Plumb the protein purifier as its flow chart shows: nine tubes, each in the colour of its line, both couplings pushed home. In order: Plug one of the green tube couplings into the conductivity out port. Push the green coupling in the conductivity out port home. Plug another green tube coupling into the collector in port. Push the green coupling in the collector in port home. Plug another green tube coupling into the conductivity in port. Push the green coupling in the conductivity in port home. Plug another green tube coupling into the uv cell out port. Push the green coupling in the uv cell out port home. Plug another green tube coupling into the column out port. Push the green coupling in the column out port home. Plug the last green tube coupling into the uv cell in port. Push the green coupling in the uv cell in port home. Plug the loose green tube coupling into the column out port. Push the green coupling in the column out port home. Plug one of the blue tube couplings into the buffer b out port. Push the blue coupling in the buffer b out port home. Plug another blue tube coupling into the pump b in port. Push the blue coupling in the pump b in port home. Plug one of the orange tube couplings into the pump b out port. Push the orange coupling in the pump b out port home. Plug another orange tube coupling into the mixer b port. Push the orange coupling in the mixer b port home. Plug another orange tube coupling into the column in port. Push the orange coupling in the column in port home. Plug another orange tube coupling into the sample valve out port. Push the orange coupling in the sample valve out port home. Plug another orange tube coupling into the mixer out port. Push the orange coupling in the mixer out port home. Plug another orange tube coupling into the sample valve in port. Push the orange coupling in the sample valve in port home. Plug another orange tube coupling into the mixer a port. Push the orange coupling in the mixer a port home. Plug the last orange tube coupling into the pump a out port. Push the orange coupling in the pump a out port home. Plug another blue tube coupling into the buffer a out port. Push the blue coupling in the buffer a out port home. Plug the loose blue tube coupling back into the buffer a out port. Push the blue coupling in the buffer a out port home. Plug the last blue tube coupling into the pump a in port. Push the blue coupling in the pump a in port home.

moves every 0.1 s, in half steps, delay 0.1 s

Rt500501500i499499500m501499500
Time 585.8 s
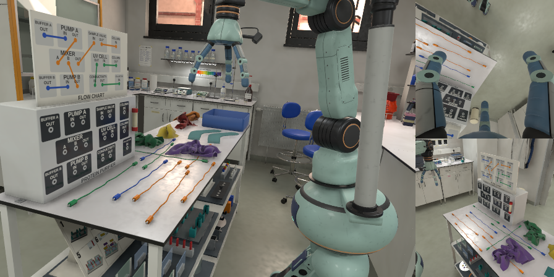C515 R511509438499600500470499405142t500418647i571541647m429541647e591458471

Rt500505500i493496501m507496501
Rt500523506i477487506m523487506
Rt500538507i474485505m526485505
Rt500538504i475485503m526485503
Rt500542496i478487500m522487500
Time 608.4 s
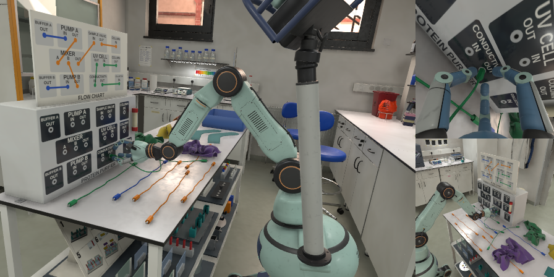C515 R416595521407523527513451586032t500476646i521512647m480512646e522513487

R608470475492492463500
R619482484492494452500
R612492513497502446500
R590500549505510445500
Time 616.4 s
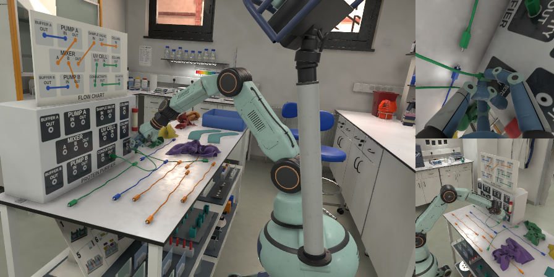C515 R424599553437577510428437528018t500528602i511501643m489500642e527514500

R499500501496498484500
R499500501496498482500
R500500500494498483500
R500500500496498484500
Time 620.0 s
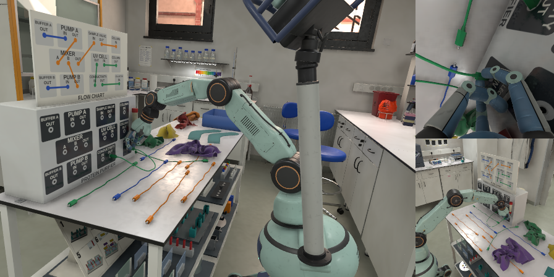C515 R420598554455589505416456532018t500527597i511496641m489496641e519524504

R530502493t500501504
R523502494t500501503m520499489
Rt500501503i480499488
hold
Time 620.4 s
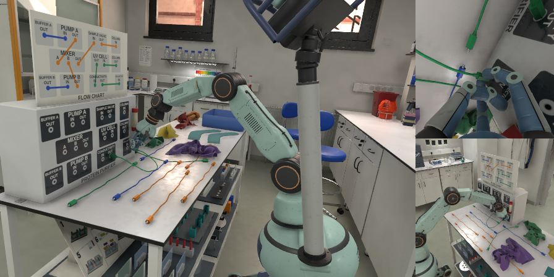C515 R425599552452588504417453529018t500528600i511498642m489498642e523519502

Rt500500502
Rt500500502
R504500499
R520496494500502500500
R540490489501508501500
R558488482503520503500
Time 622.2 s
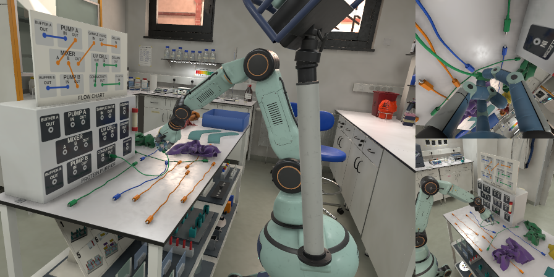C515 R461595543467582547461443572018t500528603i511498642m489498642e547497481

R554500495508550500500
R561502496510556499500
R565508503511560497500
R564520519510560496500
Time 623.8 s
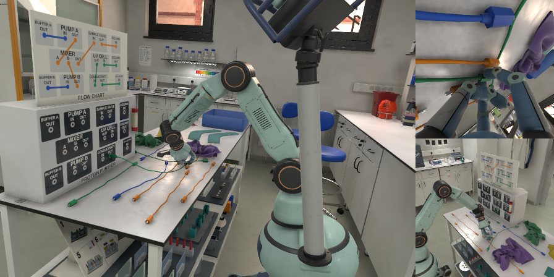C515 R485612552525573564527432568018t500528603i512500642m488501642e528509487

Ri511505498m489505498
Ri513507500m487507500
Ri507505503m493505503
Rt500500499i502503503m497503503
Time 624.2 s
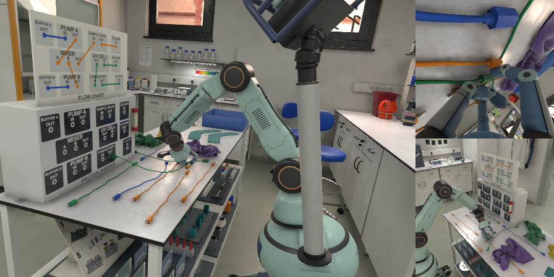C515 R485613553525573564526432568036t500528603i524507639m477507639e528509488

Ri498501503m501501503
Rm502501502
Ri498501502m503501502
Rt500500501i498502503m503502503
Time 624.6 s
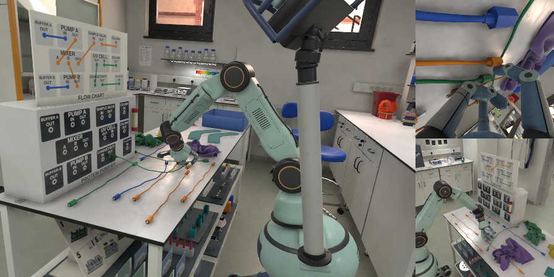C515 R485613553525573564526432568040t500528602i526510643m474511643e528509488

hold
R500498500i498501502
R500486500
R500472500
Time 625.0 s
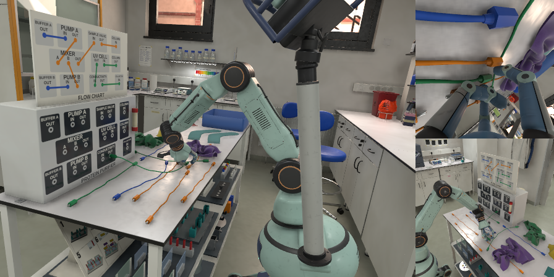C515 R485613553525573564526432568039t500528603i524513646m476513646e528509488

R500464500i499501500
R500464500
R499474501
hold
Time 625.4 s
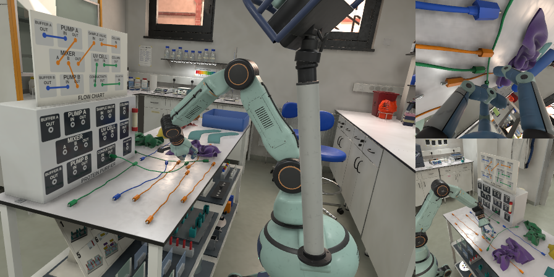C515 R485606552525573564526432568038t500528603i523513646m477513646e532506486

hold
hold
Ri496497500m505498500
hold
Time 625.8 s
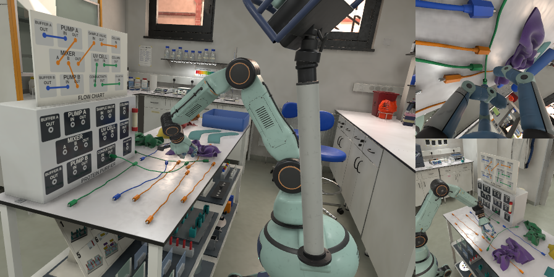C515 R485605553525573564526432568038t500528603i523514646m477513646e532506486

hold
Ri498499500
hold
hold
hold
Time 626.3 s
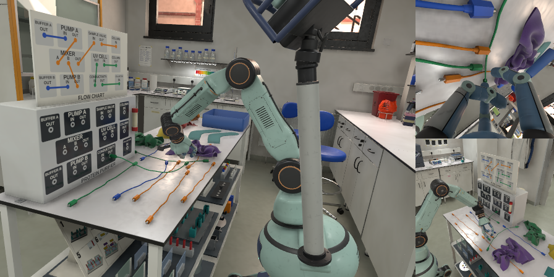C515 R485605553525573564526432568031t500528603i518511647m481511646e532506486

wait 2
R499510493500498500500
R497522489500494500500
R497530489500494500500
R497534491499494501500
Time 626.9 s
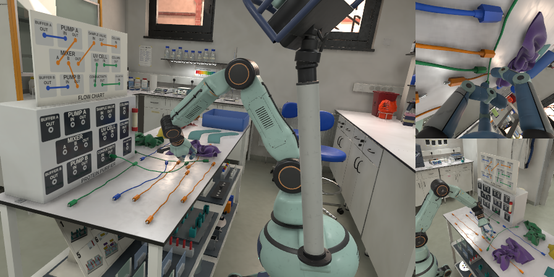C515 R485608551523573564525432569031t500528603i518511647m481511646e531506486

R499530496
R499522499
R500512500
R501504499
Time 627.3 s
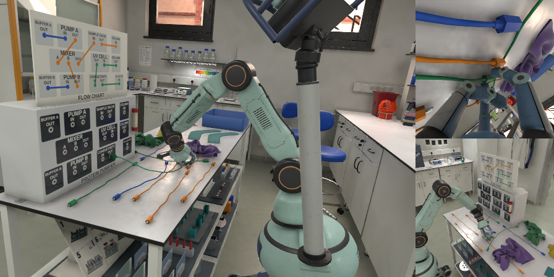C515 R484614550522573564523432570031t500528603i518511646m481511646e529508486

Ri500499500
Ri500498500
Ri501499500m502499501
Ri501500500m516490495
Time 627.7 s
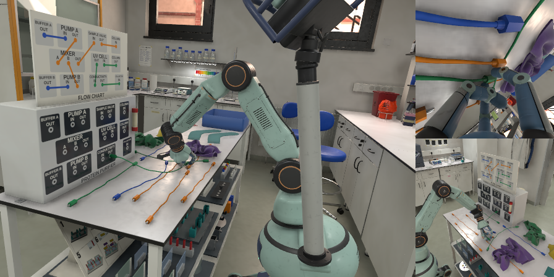C515 R484614550522574564524432570031t500528603i518511647m482511646e529508486

Ri487492498m519489491
Ri484490495m520487487
Rm518486485
R500504500500500500500m519487485
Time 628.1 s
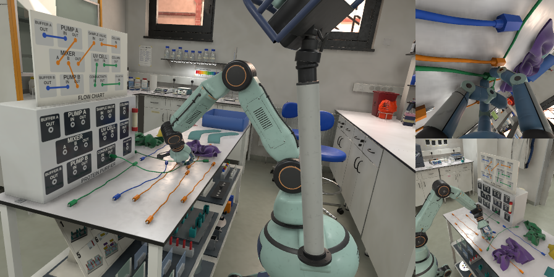C515 R484613550522573564524432569021t500528603i516509648m492503642e529508486

Rm519489484
Rm520492484
Rm521494483
Rm522498484
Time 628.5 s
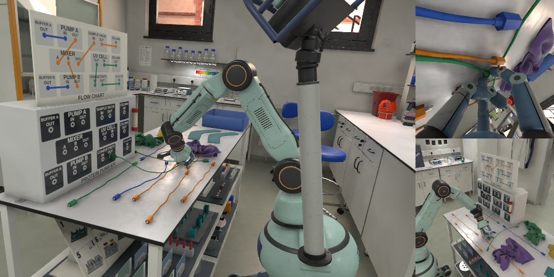C515 R485613550522573565524432569019t500528603i518509649m499495635e529508486

Rm522503487
Rm495507510
R500502500m489511514
Ri496494497m487512514
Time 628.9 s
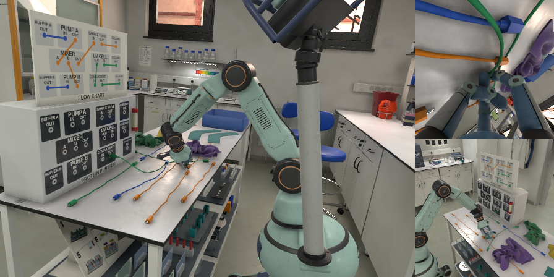C515 R484614550521573565524432569022t500528602i509512647m511491627e529508486

Ri513505500m488510513
Ri513502499m481513516
Ri514499498m481513515
Rt500500499i514499497m478512513
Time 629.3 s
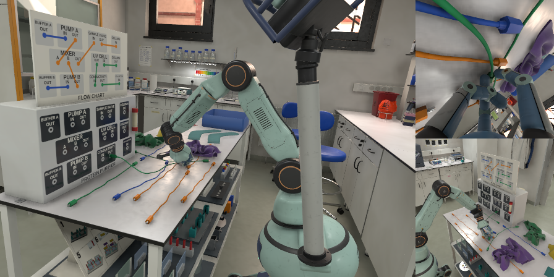C515 R484614550521573564524432569021t500528603i520517647m501500638e529508486

Ri505501500m475510510
Ri497502501m472507508
Ri492501502m472503505
Ri493500501m476501500
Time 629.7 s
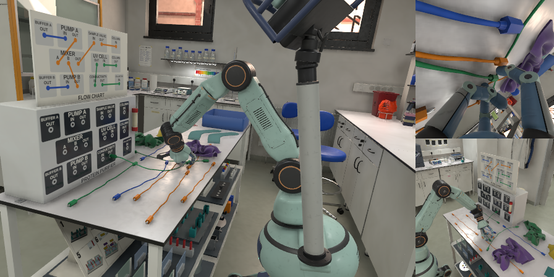C515 R484614550522573565523432569044t500528602i524517647m470514651e529508486

Rt500500501m486499497
Rm496498496
Rm499499497
Ri501499500
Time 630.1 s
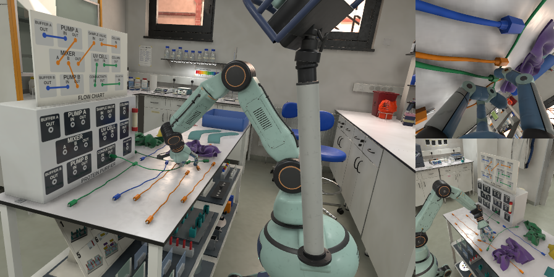C515 R484614550522573564523432569049t500528603i520517647m458512648e529508486

Ri502498500
R500490500i502497500
R500476500i502498500
R500464500
R499458501
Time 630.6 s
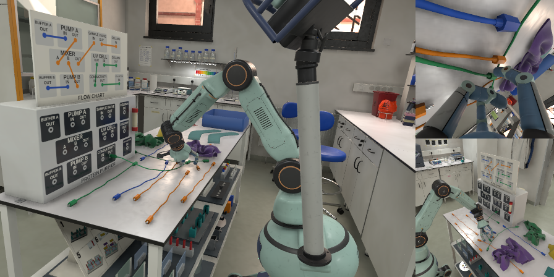C515 R484611550522573564524432570050t500528603i522514647m458512647e531506486

R499468501
R500484500
hold
hold
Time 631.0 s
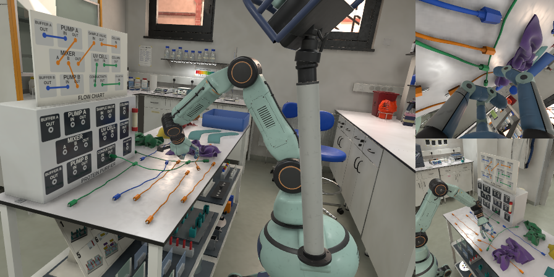C515 R484605550521573564524432570050t500528603i523514647m458512647e533505485

Rm507503499
Rm516501500
Rm517500500
hold
Rm506499500
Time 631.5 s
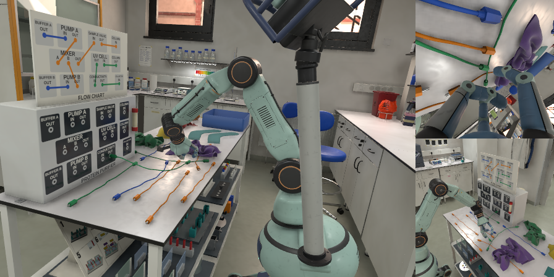C515 R484605550522573564524432570042t500528603i523514647m471514647e533505485

hold
hold
Rm501500500
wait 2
R501480513501512499500
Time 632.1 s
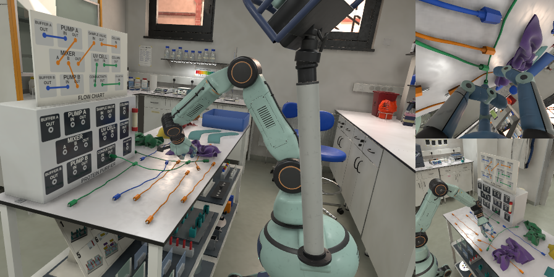C515 R484605550522573564524432570038t500528603i523514647m477513647e533505485

R501466524501524499500
R503494523500524500500
R504526516500518500500
R501526507500512500500
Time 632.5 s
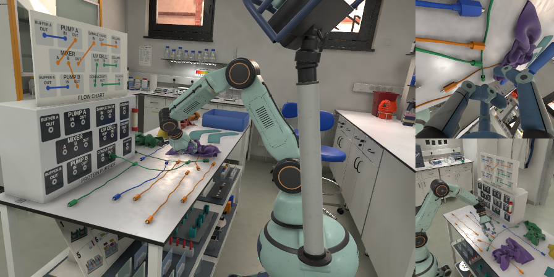C515 R485603554531573561533432565038t500528603i523514647m477513647e530508488

hold
R500500500
hold
Ri495497500m505497500
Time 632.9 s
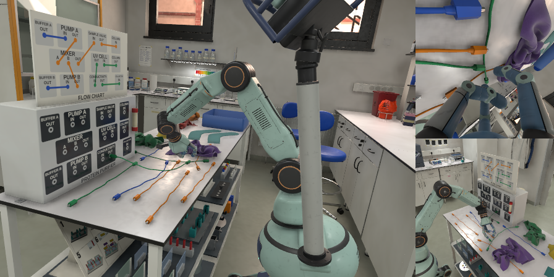C515 R485605555533573560536432564038t500528603i523514647m477513647e528509488

hold
hold
hold
hold
hold
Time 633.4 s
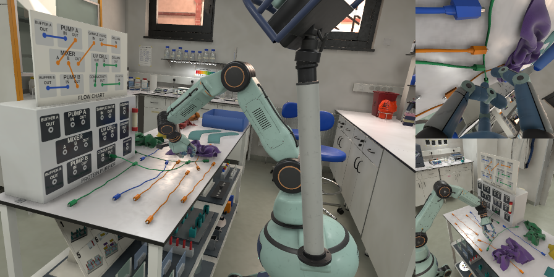C515 R485605555533573560535432564031t500528603i518511647m482511647e529509488

hold
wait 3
R501512501
R501522501500498500500
R501530501
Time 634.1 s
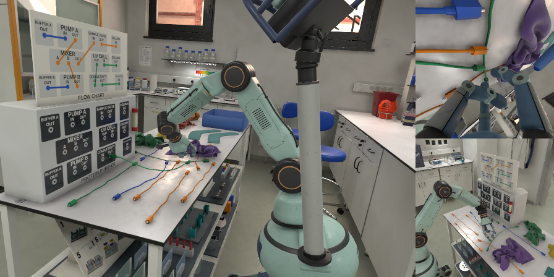C515 R485607555533573560535432564031t500528603i518511647m482511647e528510489

R501534499
R501532499
R500522500
hold
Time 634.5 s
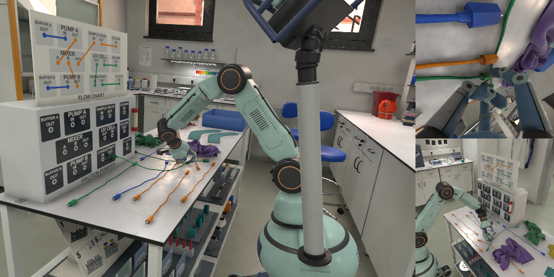C515 R485613555533573560535432564031t500528603i518511647m482511647e525511490

hold
R501504501i501499500
hold
Ri493494500m508495500
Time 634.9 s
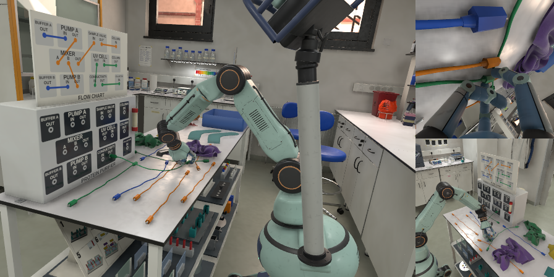C515 R485614555532573560535432564031t500528603i517512647m482511647e525512490

Ri482488491m519489491
Ri481487490m521487487
Ri480487486
Ri480487486
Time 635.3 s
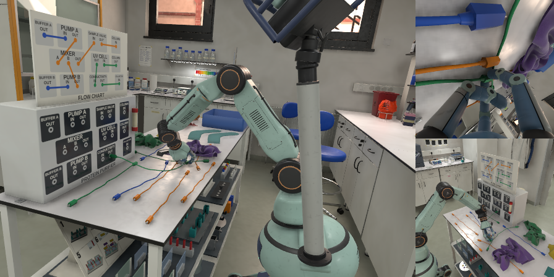C515 R486613555532573560535432564021t500528603i512507645m488506645e525512490

Rm516492490
R500506497i481490487
hold
hold
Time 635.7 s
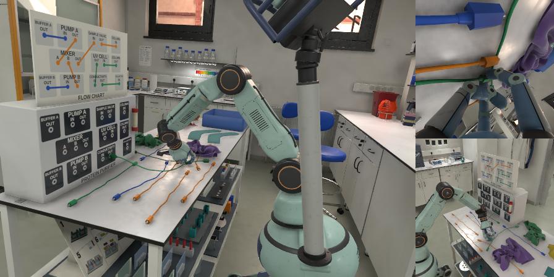C515 R486613555532573560535431564019t500528603i512504644m488504644e525512490

hold
R499480499500496500500
R496452499500490500500
R482436498499474501500
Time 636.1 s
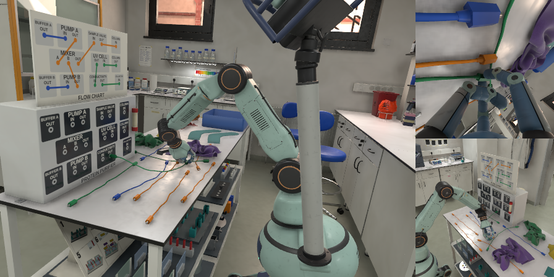C515 R485610555531573561533431565018t500528603i511499642m488501643e526511489

R467438498500458503500
R458452500500450503500
R450468501499450504500
R450478501497450503500
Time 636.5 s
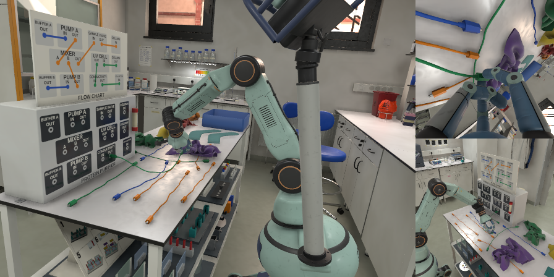C515 R477598555510573567513432572018t500528603i511498642m488500643e535504485

R452482500497450503500
R455486500499450504500
R455488500499448504500
R453488501497448503500
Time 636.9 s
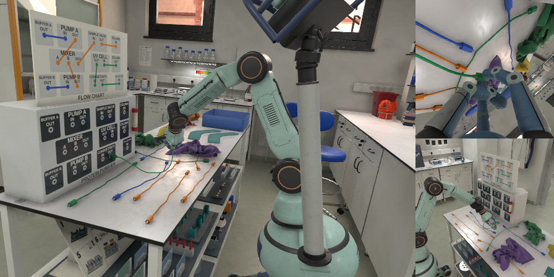C515 R466595555483574565487433573018t500528603i511498642m488500643e541500483

R456490501496450504500
R459492501496454504500
R465494498497460503500
R469494497499466501500
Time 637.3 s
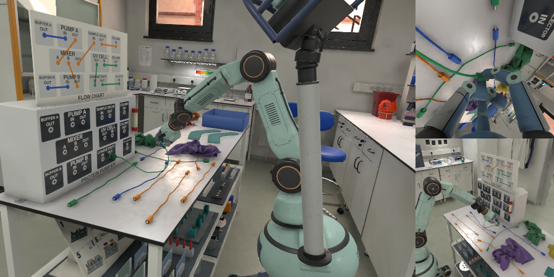C515 R456593555461575553463434565018t500528603i511498642m488500643e544499484

R475496500499472501500
R479498498499476501500
R482498498499480501500
R483500497497480500500
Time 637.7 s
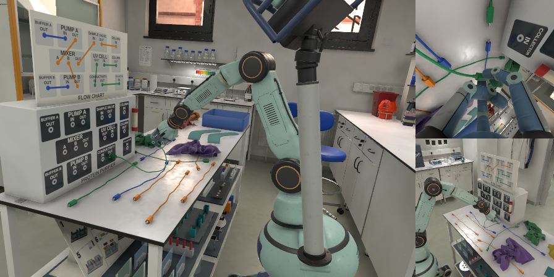C515 R450592554450575544451434557018t500528603i511498642m488500643e543500486

R482500496497480500500
R480500494499482501500
R479502493500480500500
R477504491500476500500
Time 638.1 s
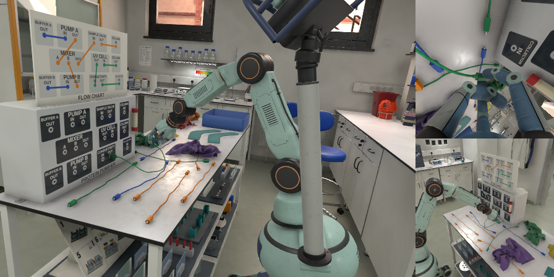C515 R446592553445575536444435551018t500528603i511498642m488500643e542501487

R473508490497474500500
R463516488497468500500
R453522490497462500500
R441524500496464501500
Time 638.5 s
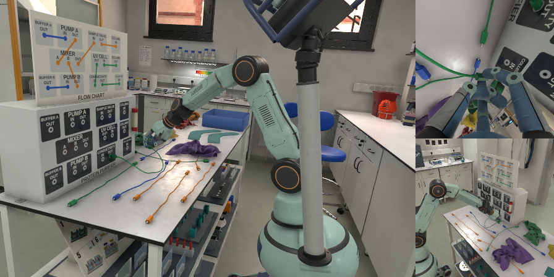C515 R438595550438576520432436536018t500528603i511498642m488500643e537505492

R433524510497470503500
R439518512499482501500
R455508511
R476502507
